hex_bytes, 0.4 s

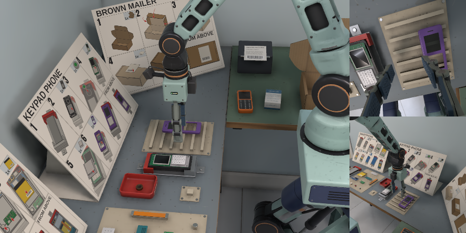R -29 803 986, 0 100 0, 14 0 99, 62. Camera 870, -3 61 79, 100 5 0

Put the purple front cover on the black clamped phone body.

82EAA68518008008008D0
